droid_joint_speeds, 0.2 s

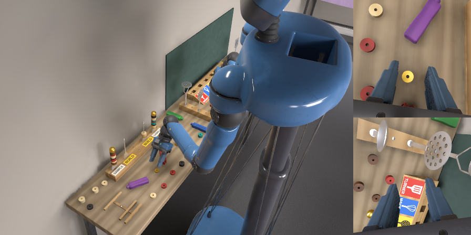R joints 67 4 117 23 -110 17, 311 -541 215, 41 0 -91, 88 28 39, 41. L joints -42 10 81 -28 -104 -69, 428 44 76, 15 48 -86, 96 -29 0, 42. Torso joints 782. Base. Camera -54 1046 1296, 27 -72 -64, -93 -38 3

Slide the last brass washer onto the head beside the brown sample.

[0.34, 0.10, -0.61, 0.16, 0.20, 1.40, 0.57, 0.00, 0.00, 0.00, 0.00, 0.00, 0.00, 0.56, 0.000, 0.000, 0.000, 0.00]
